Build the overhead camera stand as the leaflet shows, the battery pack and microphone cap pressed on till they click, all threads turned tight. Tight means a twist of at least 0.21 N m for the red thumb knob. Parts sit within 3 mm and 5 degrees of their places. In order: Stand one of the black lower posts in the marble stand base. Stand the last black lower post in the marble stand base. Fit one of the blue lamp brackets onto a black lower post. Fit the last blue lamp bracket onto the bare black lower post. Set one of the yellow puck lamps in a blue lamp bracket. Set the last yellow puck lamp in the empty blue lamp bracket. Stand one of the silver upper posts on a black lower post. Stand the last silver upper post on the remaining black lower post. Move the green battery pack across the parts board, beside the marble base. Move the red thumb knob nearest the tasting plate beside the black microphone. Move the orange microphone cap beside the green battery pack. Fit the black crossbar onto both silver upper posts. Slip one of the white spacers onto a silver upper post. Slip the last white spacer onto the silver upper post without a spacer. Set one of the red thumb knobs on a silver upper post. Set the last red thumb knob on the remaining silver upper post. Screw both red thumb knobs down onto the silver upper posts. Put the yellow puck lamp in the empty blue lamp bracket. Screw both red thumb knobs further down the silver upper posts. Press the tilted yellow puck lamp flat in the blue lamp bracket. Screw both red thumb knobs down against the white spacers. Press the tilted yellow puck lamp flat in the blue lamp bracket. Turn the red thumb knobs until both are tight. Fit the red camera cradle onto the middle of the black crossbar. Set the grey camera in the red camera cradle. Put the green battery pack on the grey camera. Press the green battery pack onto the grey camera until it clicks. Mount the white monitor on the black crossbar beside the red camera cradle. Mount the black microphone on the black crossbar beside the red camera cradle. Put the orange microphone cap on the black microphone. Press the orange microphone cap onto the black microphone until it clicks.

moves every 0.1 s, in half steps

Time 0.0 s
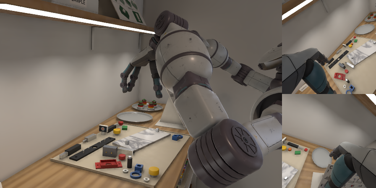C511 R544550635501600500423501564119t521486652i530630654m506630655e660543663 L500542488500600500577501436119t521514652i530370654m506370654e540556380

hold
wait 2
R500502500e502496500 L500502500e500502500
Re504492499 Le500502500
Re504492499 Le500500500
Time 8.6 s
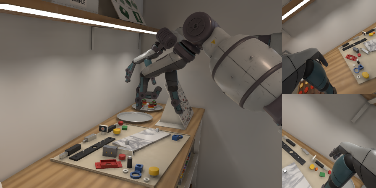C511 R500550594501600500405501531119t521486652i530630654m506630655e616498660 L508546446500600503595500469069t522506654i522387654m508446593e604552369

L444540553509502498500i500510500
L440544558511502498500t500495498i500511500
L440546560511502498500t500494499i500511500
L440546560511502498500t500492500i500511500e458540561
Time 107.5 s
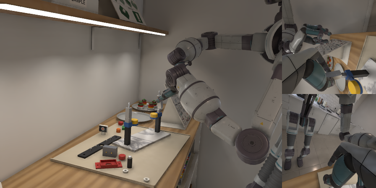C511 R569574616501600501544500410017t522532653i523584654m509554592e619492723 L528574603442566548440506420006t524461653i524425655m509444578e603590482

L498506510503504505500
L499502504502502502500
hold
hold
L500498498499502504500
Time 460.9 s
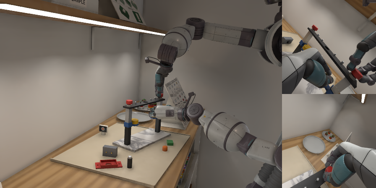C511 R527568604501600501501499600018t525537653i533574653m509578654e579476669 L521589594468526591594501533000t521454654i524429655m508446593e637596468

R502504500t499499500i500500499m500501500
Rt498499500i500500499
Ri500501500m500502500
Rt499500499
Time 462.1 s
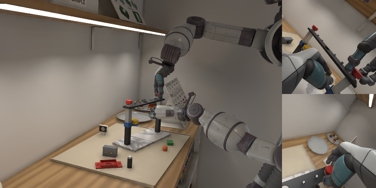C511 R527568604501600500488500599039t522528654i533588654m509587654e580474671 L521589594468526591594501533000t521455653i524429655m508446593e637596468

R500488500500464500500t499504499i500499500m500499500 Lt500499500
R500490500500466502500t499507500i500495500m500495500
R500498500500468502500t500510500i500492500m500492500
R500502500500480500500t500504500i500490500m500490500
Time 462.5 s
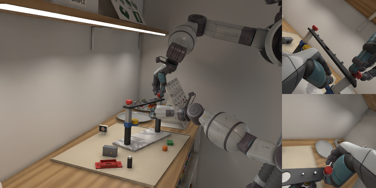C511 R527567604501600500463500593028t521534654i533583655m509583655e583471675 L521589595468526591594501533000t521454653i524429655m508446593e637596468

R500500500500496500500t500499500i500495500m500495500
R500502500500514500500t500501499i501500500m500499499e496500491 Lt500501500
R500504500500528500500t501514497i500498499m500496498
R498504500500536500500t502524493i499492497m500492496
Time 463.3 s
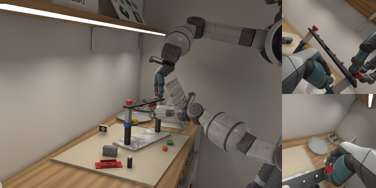C511 R527567604500600500493500600020t517538652i534577654m508580655e580475670 L521589594468526591594501533000t521454653i524429655m508446593e637596468

R502504502500524498500t509526491
R500506502500522498500i497489497
R500506502500520500500t511526491i497490497
R502504502500514500500
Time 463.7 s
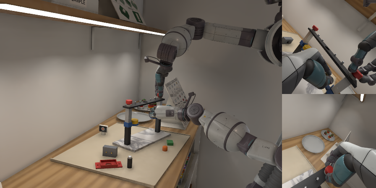C511 R527567604500600500509500600020t515538652i534576654m510581655e579477668 L521589594468526591594501533000t522454653i524429655m508446593e637596468

hold
Rt513527491m498485494
hold
R500504502500498500500
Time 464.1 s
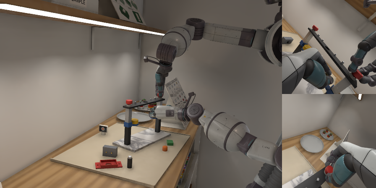C511 R527568604500600500511500599020t516538652i534576654m509580655e579477668 L521589594468526591594501533000t522454653i524429655m508446593e637596468

R500506502500486500500t514527491
R502506500500474500500t511521495i498493498m499489496
R502506500500480498500t503507499i499497499m500496499
Rt498500500i500499500m500501500
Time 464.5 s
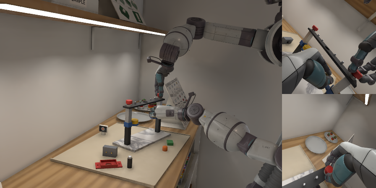C511 R527567604501600500497500600021t517537653i534577654m509580655e580476670 L521589595468526591594501533000t522454653i524429655m508446593e637596468

R500508502t498500500i500499500
Rt499500500i500501500m500501500
Rt500500499m500502500
Rt501498499i500503499m500504500
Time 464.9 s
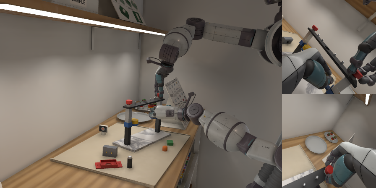C511 R527568604501600500498500600025t515535652i534579654m509582655e579476670 L521589595468526591594501533000t522454653i524429655m508446593e637596468

Rt503493500i500508500m500507500
Rt505492500i500509500m500505500
Rt504495501i500506501
R500500500500498500500
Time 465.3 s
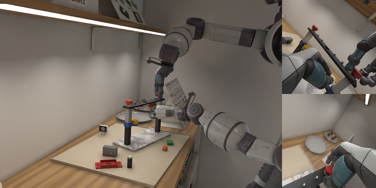C511 R527568604501600500498500600040t520528653i534588654m509588655e580476670 L521589595468526591594501533000t522454653i524429655m508446593e637596468

R500500500500486500500t501500501
R500500500500472502500t501501500e506480509
R500494500500466502500
R500486498500464500500t501503500i500499500m500498500
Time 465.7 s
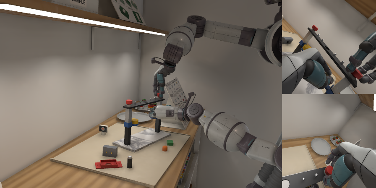C511 R527568604501600500478500598039t521529653i534588654m509588655e581473671 L521589595468526591594501533000t522454653i524429655m508446593e637596468

R500490500500466500500t501506500i500495500m500495500
R500498500500468500500t501509500i500492500m500491500
R500502500500480500500t500504500i500490500m500495500
R500500500498494500500t500503500i500495500m500495500
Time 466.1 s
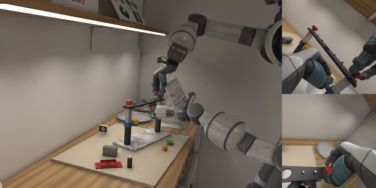C511 R527567604501600500460500592025t522535653i534579655m509581655e583471675 L521589595468526591594501533000t522454653i524429655m508446593e637596468

R500502502500514500500t500500499i499500500m500499500
R500504500500530500500t501510497i499497499m500494498e491510482
R500504498500536500500t502521494i498492497m500490496
R500502500500534500500t503527492i498488496m499487495
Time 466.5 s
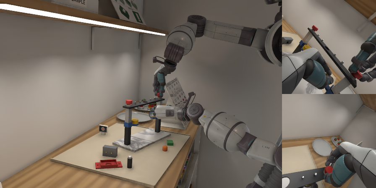C511 R527567604501600500479500598021t520537652i533578654m509580655e581472672 L521589594468526591594501533000t522455653i524429655m508446593e637596468

R500504500500532500500m499487494
R500504502500530500500t505526492i498488496m499486494
R500504502500528498500
R500504502500524498500t508525492
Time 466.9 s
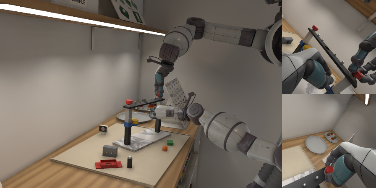C511 R527567604501600499500501600020t517538652i533576654m508580655e580476670 L521589594468526591594501533000t522455653i524429655m508446593e637596468

R502506500502522500500t509526492i498490497e494506487
R502506500502520500500
R502506502500514498500
R502504502
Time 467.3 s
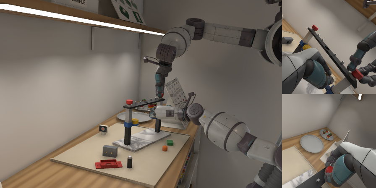C511 R527568604501600500511500599018t522538653i533573653m508579654e579477668 L521589594468526591594501533000t522455653i524429655m508446593e637596468

R502502502500502500500
R502502500
Lt499499500
R502502500498498500500
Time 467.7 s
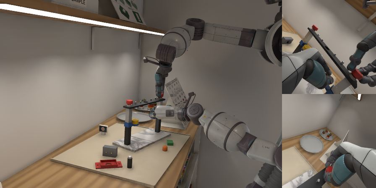C511 R527568604501600501511499599018t522538653i533573653m508579654e579477668 L521589594468526591594501533000t522454653i524429655m508446593e637596468

R502504500498484500500t504526491i499494498m500486495
R502504500498472500500t503520494i499496499m500490497
R504504501500478500500t500507498i500498499m500497499
R502504500t498500500i500499500m500501500 Lt499500500
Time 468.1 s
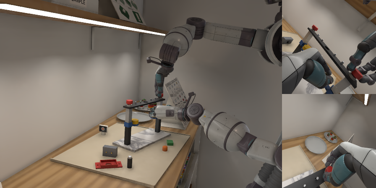C511 R527568604501600501498499600019t524537653i533574653m508579654e579476669 L521589595468526591594501533000t522454653i524429655m508446593e637596468

Rt498499500i499500500
Ri500501500m500502500
Rt499500500i500501500
Rt499498500i500503500m500503500
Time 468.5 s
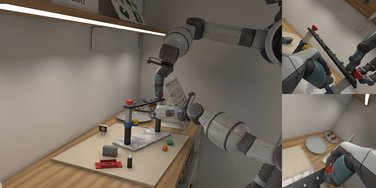C511 R527568604501600500498500600023t523535653i533576653m508581654e579476669 L521589595468526591594501533000t522454653i524429655m508446593e637596468

Rt498493499i500508500m500507500
Rt498491500i500512501
Rt498494500i500509501
Rt499498500i500504501
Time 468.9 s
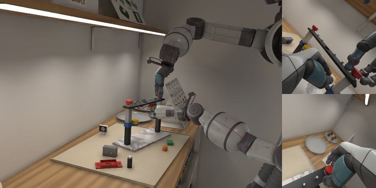C511 R527568604501600500498500600040t521527653i533588654m509588654e580476669 L521589595468526591594501533000t521454653i524429655m508446593e637596468

Rt500501500
R500500500500498500500
R500500500500486500500
R500500500500472500500 Lt499501500
R500494500500466500500e509478516
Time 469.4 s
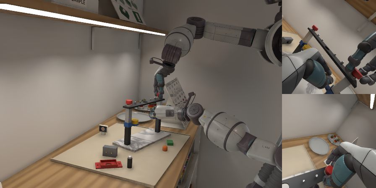C511 R527568604501600500484500599039t521528653i533588654m509588654e580475671 L521589594468526591594501533000t521454653i524429655m508446593e637596468

R500488500498466500500t500502500i501499500
R500490500498466500500t500505500i501495500m501496500
R500496500500468500500t500508500i500492500m501493500
R500500500500480502500t500510500i500490500m500490501
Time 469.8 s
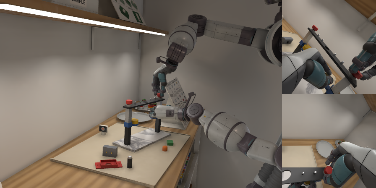C511 R527567604501600500461500592027t522534653i534581655m509583654e582471675 L521589595468526591594501533000t521454653i524429655m508446593e637596468

R500500500t500504500i500495500m500496500 Lt499500499
R500502500500514500500t500499500i499500500m499500500e496502491 Lt500500499
R500504500500530500500t501510497i499497499m500496498
R498506500500536500500t502521493i499492497m499491496
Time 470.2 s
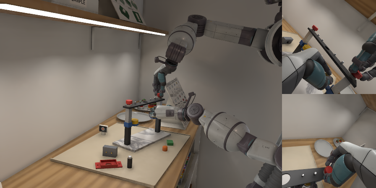C511 R527567604500600500473500596023t521536653i533578654m509581654e582472674 L521589595468526591594501533000t521454652i524429655m508446593e637596468

R500506500500534498500i499491497
R500504500500532498500t503520494i499491497m499490496e489512480 Lt499500501
R500504502500530500500t504522493i498491497m500489496
R500504502500528500500t506525492i498490497m500487495
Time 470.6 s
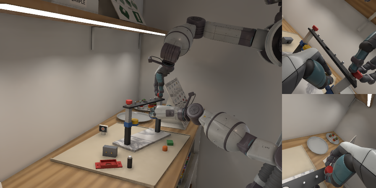C511 R527567604500600500495500600020t517538652i534577653m509581654e580475670 L521589594468526591594501533000t521455653i524429655m508446593e637596468

R502506500500526498500
R502506502500522498500t509524492
R502506502500520500500t510525492
R502506502500514500500
